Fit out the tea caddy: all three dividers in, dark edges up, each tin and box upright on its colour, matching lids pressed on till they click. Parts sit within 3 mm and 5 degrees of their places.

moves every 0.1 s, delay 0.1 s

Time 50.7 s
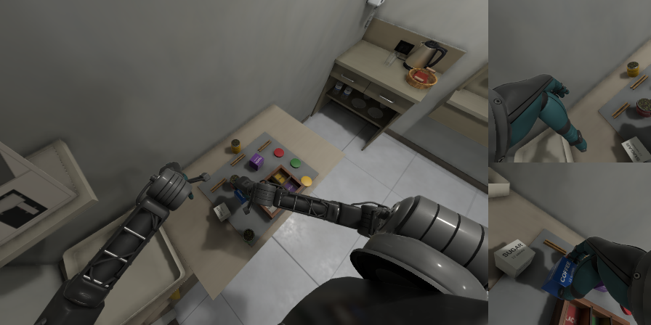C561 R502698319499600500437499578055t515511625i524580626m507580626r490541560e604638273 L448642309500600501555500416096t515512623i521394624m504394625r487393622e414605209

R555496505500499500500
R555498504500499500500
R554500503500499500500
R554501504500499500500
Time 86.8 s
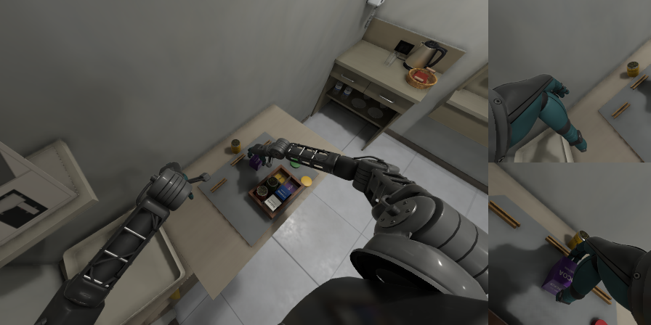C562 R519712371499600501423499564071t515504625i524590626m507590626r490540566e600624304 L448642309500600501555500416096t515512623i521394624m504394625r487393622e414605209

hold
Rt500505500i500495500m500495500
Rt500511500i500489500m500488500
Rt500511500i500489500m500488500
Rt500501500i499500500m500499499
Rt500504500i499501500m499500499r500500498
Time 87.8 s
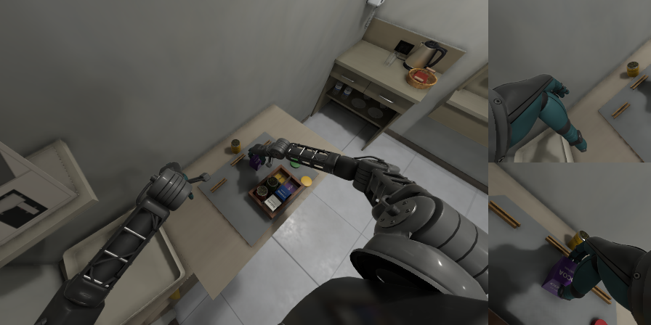C562 R519712371499600501423499564056t515512625i523583626m506583626r490540563e600624304 L448642309500600501555500416096t515512623i521394624m504394625r487393622e414605209

R505468497500501500500t500505499i500497499
R509459494m500497500r500501498
R517457488500502500500i500498500
R524461482499503500500
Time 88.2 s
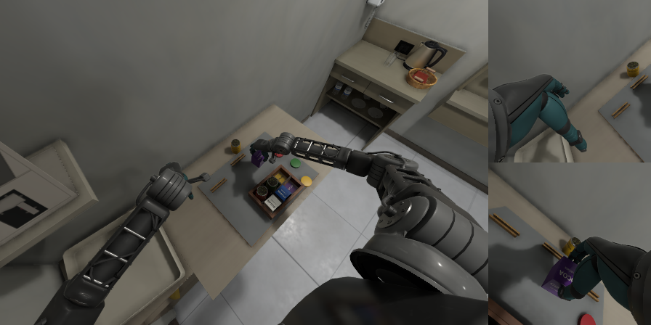C562 R522697369499600501424499565055t515512624i524582625m506581625r490541560e608618305 L448642309500600501555500416096t515512623i521394624m504394625r487393622e414605209

R528472478499503500500
R529482477500503500500e530461497
R529489476500503500500
R528494475499503500500e523477485
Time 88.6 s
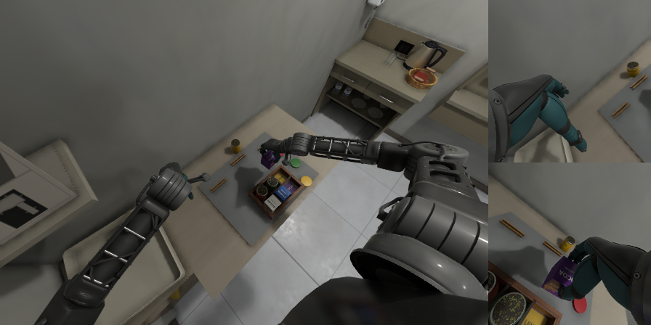C562 R534686359499600501427498568055t515512624i524582626m506581625r490541559e623602303 L448642309500600501555500416096t515512623i521394624m504394625r487393622e414605209

R528498474499503500500e523496469
R533503471499503500500e524505457
R539506469499503500500
R540510468500504500500
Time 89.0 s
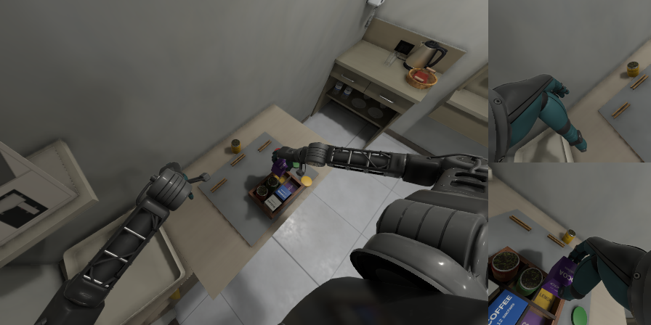C562 R547685347499600500430499571055t515512624i524582626m506581625r490541559e633597291 L448642308500600500555500416096t515512623i521394624m504394625r487393622e414605209

R538516469500504499500e515508446
R529524475499503499500e507512458
R517528485500502500500e499513478
R507521494e497510491
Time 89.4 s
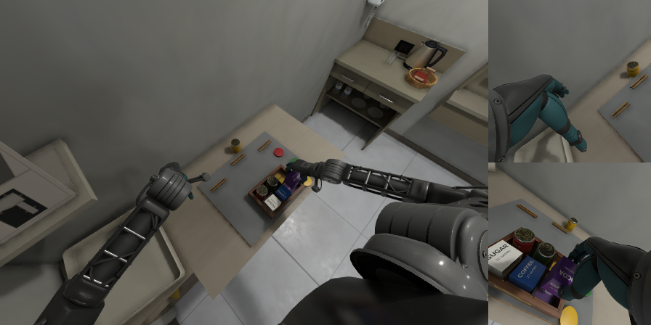C562 R562694335499600500434500575055t515512624i524582626m506581625r490541559e640599270 L448642308500600500555500416096t515512623i521394624m504394625r487393622e414605210

R502510498e498505498
Re499501500
hold
hold
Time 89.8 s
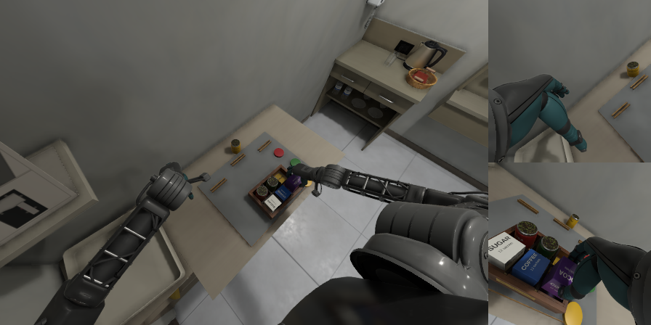C562 R563698334499600501434499575055t515512624i524582626m506581625r490541559e639602267 L448642309500600501555500416096t515512623i521394624m504394625r487393622e414605209

R500500500
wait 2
R500500500
R500501501500499500500
R501504501
R500511501500499500500
R500518500
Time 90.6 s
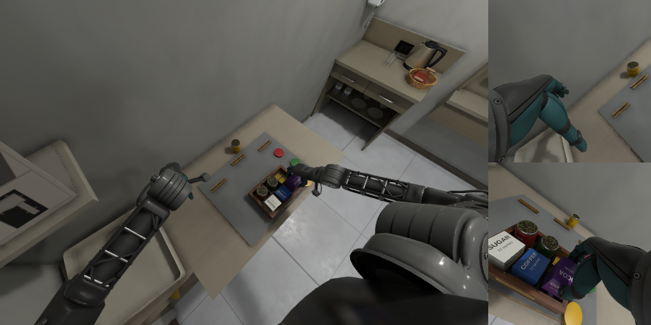C562 R563699335499600501433499575055t515512624i524582626m506581625r490541559e639602268 L448643309500600501555500416096t515512623i521394624m504394625r487393622e414605209

R500521500
R500520500
R500515500
R500510500
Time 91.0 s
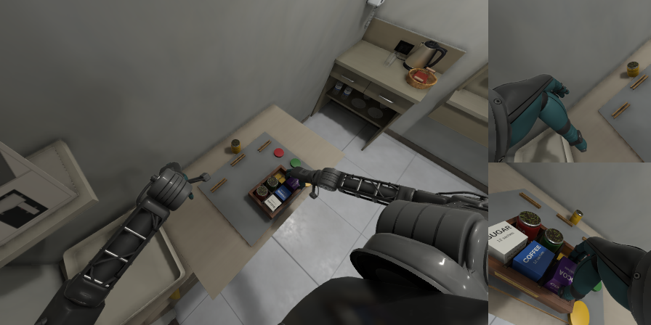C562 R563708335499600500433499574055t515512624i524582626m506581625r490541559e636607269 L448643309500600500555500416096t515512623i521394624m504394625r487393622e414605209

R500505500
hold
R500500500
hold
hold
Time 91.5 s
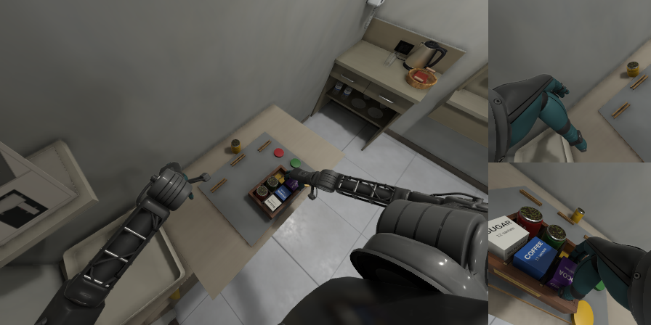C562 R563710335499600500433499574055t515512624i524582626m506581625r490541559e635609269 L448643309500600501555500416096t515512623i521394624m504394625r487393622e414605209

hold
Rt499504500m500498500
R500499500t500501500i500499500m500499500
R500498500t500499500i500501500m500501500
R500497500t500497500i500504500m500503500
R500491500t500495500i500506500m500505500
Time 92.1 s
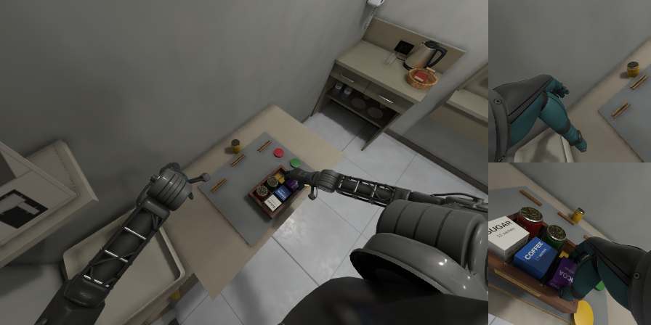C562 R563710334499600500433499574056t515511624i524582626m506582626r490541559e635609269 L448643309500600501555500416096t515512623i521394624m504394625r487393622e414605209

R498484502t500493500i500506500m500507500r500499503
R488482511500501500500t500495500i500504500r500499505
R476484522500503500500r500499505
R465489530500505500500
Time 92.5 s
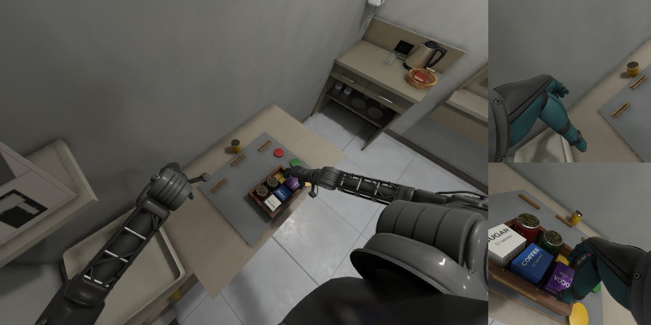C562 R561704336499600500434499575070t515504624i524589626m506589626r490540562e636607270 L448643308500600500555500416096t515512623i521394624m504394625r487393622e414605209

R461495533500505500500r500500502
R459498535500505500500
R459499535500505500500
R458500535500506500500
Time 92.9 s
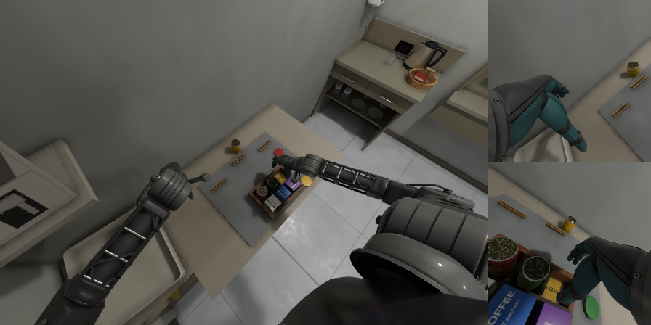C562 R545701350499600500439499579071t515503624i524589626m506590626r490540566e626619279 L448643309500600501555501416096t515512623i521394624m504394625r487393622e414605209

R458500535501506500500
R459500535501505500500
R459500535500505500500
R459501536500505500500
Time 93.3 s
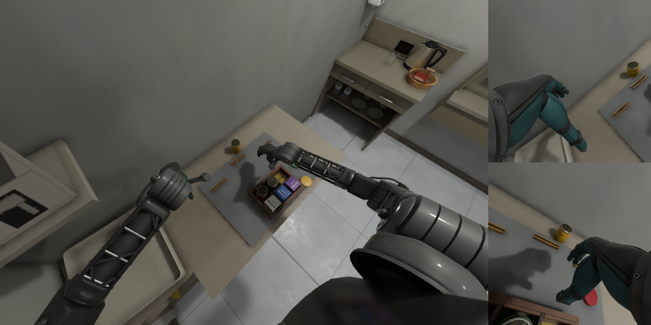C562 R527702366499600500446500584071t515503624i524589626m506590626r490540566e608630288 L448643309500600501555501416096t515512623i521394624m504394625r487393622e414605209

R459501536501505500500
R459501535501505500500
R459502535501506500500
R460503536501506501500
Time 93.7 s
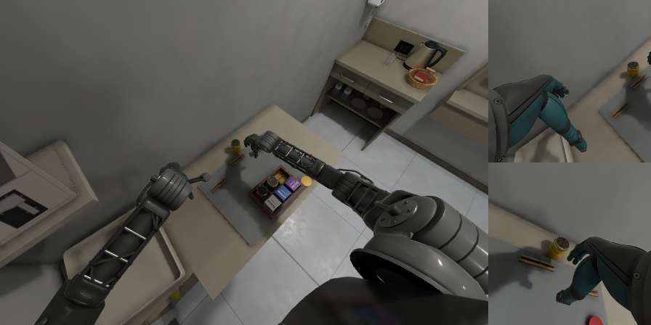C562 R509702381499600499453500588071t515503624i524589626m506590626r490540566e585635298 L448643309500600501555501416096t515512623i521394624m504394625r487393622e414605209

R461503535501505501500
R467506529501504500500
R476508521501503500500
R488507511500502500500
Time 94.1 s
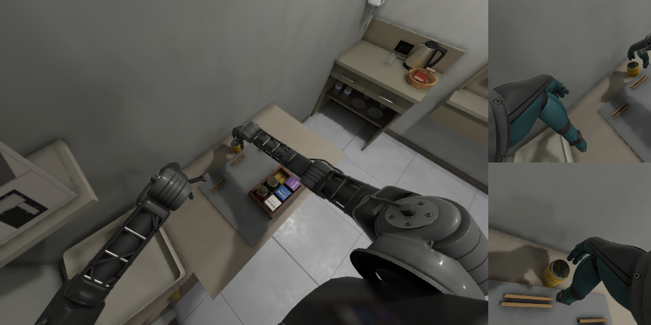C561 R493704396499600500460500592071t515503624i524589626m506590626r490540566e559631307 L448642309500600501555501416096t515512623i521394624m504394625r487393622e414605209

hold
hold
R501500500
hold
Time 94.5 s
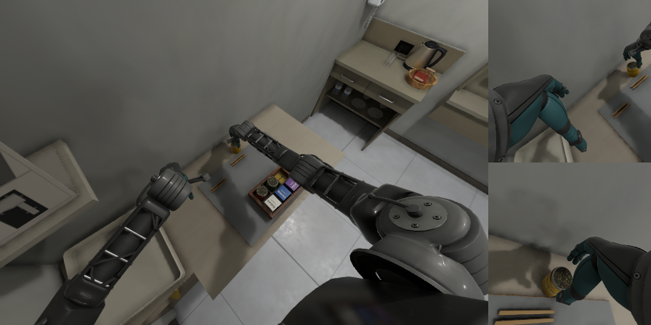C561 R489706398499600499462500592071t515503624i524589626m506590626r490540566e553629309 L448643309500600501555500416096t515512623i521394624m504394625r487393622e414605209

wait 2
R500500500
hold
R500505500
R499513499501500500500
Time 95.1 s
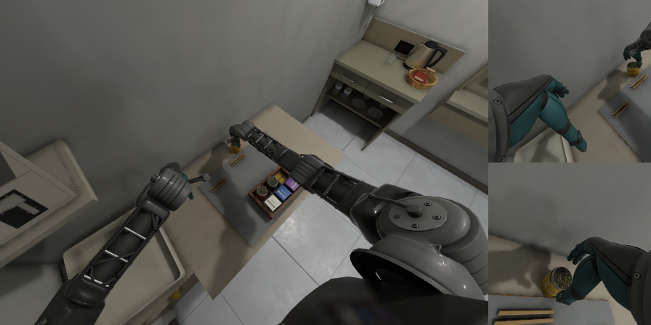C562 R490706399499600500462500592071t515503624i524589626m506590626r490540566e553629309 L448643309500600501555500416096t515512623i521394624m504394625r487393622e414605209

R499519498
R499521499
R500517500
hold
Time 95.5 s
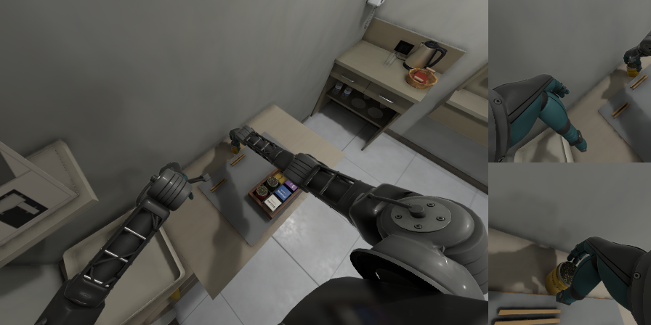C562 R489715398499600500462499592071t515503624i524589626m506590626r490540566e547627309 L448643309500600500555500416096t515512623i521394624m504394625r487393622e414605209

hold
hold
hold
Rt500507500i500495500m500494500
Rt500513500i500489500m500488500
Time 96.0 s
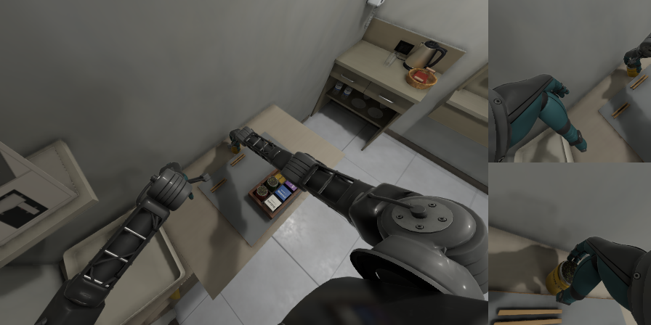C562 R489715398499600500462499592071t515504624i524589626m506590626r490540566e545626310 L448643309500600501555500416096t515512623i521394624m504394625r487393622e414605209

Rt500512500i500489500m500488500
Rt500502500i500500499m500499500
Rt500505500i500500499m500499499r500500499
Rt501510499i500498500m500497499r500500497
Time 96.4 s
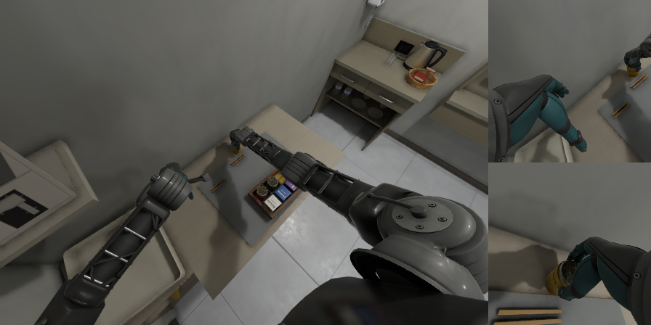C562 R489716398499600500462499592054t515512624i524582625m506581626r490540566e545626310 L448643309500600501555500416096t515512623i521394624m504394625r487393622e414605209

R500499500
R500492500t500510499i499494500m500493499r500500497
R501484499i499493499r500500497
R509479493500502500500
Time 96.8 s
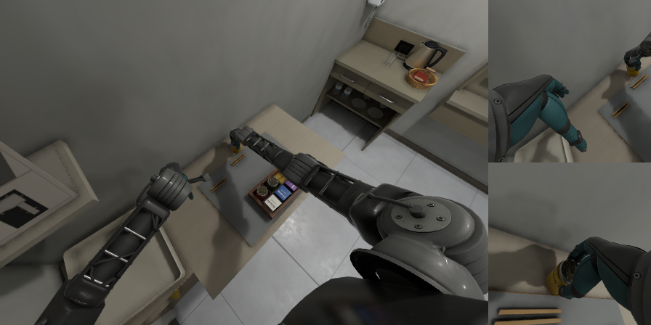C562 R489713398499600500462499592051t515515624i524581625m506581625r490540562e547627309 L448643309500600500555500416096t515512623i521394624m504394625r487393622e414605209

R518477486500505500500r500500497
R526479478499507500500e549519484
R532483473499508500500i500495500r500501497e551516480
R537486470500509500500
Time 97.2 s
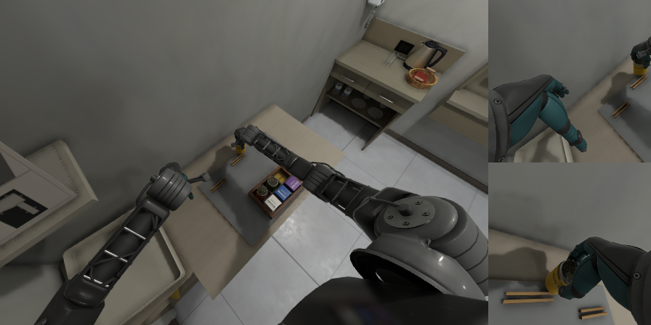C562 R496705392499600500468500595051t515514624i524580625m506580625r490540559e564634304 L448642309500600500555500416096t515512623i521394624m504394625r487393622e414605209

R538489468500510500500
R538491468500510501500r500501499
R539493468500510500500
R539494468499510500500
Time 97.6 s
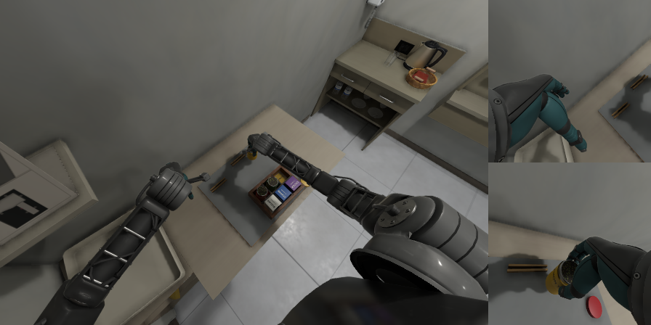C562 R515699377499600501484499599051t515514624i524580625m506580625r490542557e584639292 L448642309500600500555500416096t515512623i521394624m504394625r487393622e414605209

R539494468499510500500r500501499
R539494469500510500500
R540495469500510500500
R539497468499510499500e530492469
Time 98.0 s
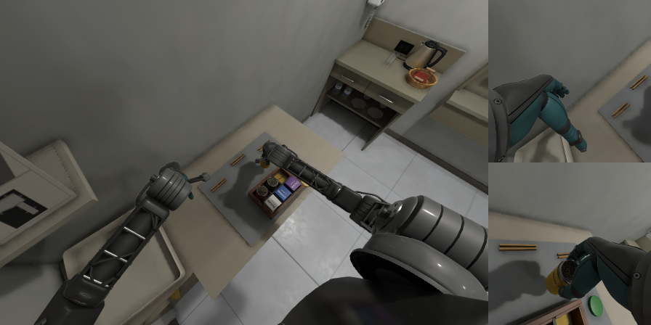C562 R533697363499600501499499600051t515514624i524580625m506580625r490543556e599639278 L448642309500600500555500416096t515512623i521394624m504394625r487393622e414605209

R539497469499510499500
R535500473500508500500
R527505478500507500500
R516505486
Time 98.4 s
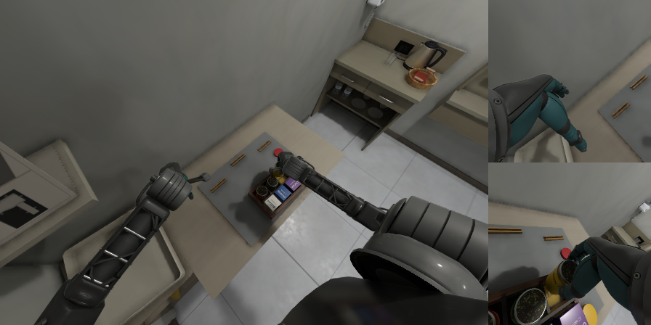C562 R549697350499600500512500599051t515514624i524580625m506580625r490543556e611636264 L448642309500600500555500416096t515512623i521394624m504394625r487393622e414605209

R506502495
hold
hold
hold
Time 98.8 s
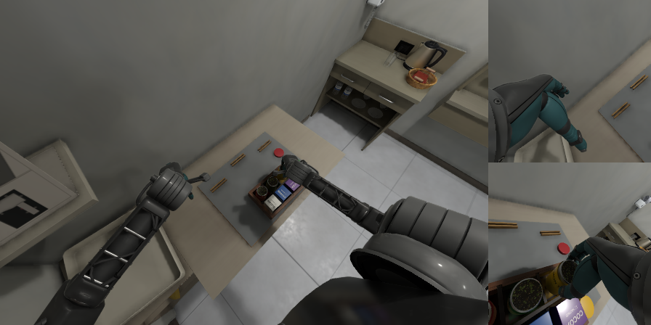C561 R552698347499600500514500599051t515514624i524580625m506580625r490543556e613635259 L448642309500600501555500416096t515512623i521394624m504394625r487393622e414605209

R500502501499501501500
R500504503499501502500
R500510502
R500517501
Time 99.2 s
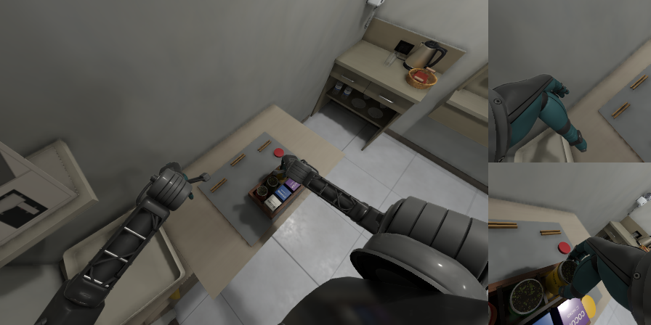C562 R552699348498600499515501599051t515514624i524580625m506580625r490543556e613635259 L448642309500600501555500416096t515512623i521394624m504394625r487393622e414605209

R500521500
R499520500e496503501
R500516500
R500510500
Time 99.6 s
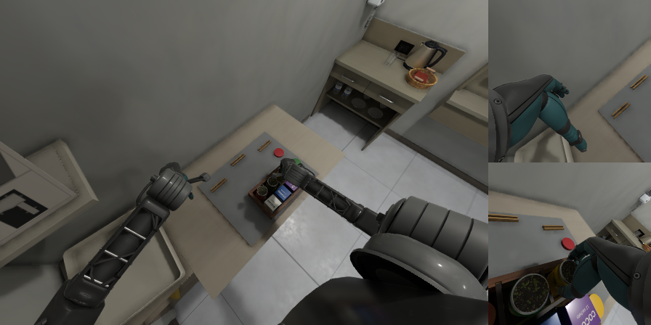C562 R551708348498600499515501599051t515514624i524580625m506580625r490543556e611637259 L448642309500600500555500416096t515512623i521394624m504394625r487393622e414605209

hold
R499501500
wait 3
Rt500505500i499498500m500497500
Rt500499500i500499500m500499500
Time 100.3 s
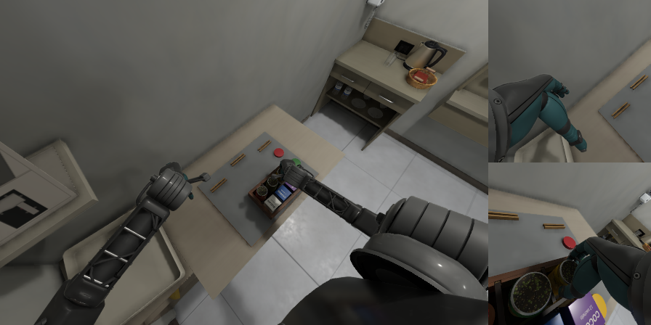C561 R551709348498600500515501599051t515514624i524580625m506580625r490543556e610637259 L448642309500600501555500416096t515512623i521394624m504394625r487393622e414605209

R500500500t500498500i500502500m500502500
R500498500t500496500i500505500m500505500
R500489500t500491500i500510500m500510500r500499502
R502481502i500507500r500499505
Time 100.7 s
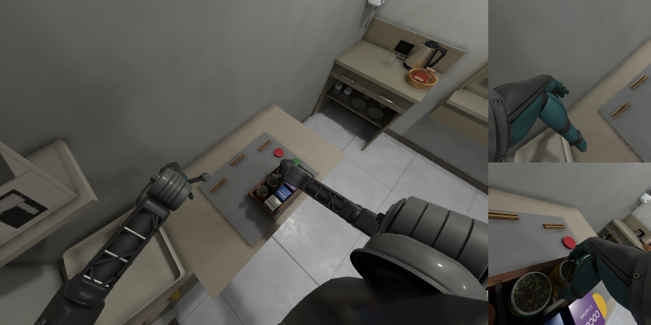C562 R551709348498600499515501599056t515511625i524583625m506582625r490543556e610637259 L448642309500600500555500416096t515512623i521394624m504394625r487393622e414605209

R511480509t500495500r500499506
R520484519500499500500t500499500m500501500r500499506
R529492527500499499500r500499505e515487516
R533500532500499499500e513487519
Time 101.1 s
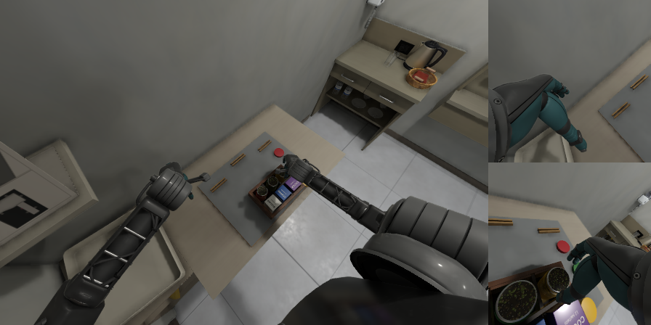C562 R556701352498600500515501599071t515503625i524589625m506590626r490541562e614634261 L448642309500600501555500416096t515512623i521394624m504394625r487393622e414605209

R534508533500499499500r500500502e509490519
R532515532501499499500r500500501e504493518
R527526526501499499500
R520535519
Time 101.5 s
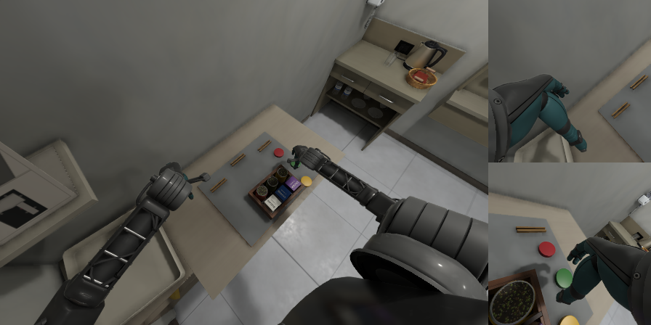C561 R570704366499600500513500599071t515504625i524589625m506590626r490541566e618630270 L448642309500600501555500416096t515512623i521394624m504394625r487393622e414605209

R511534510
R504527504
R501517501
R500508500
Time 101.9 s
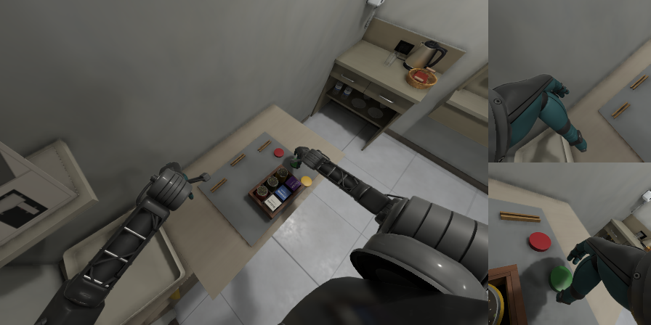C562 R576718372499600500513500599071t515504625i524589625m506590626r490540566e613632274 L448642309500600501555500416096t515512623i521394624m504394625r487393622e414605209

R500503500
hold
hold
hold
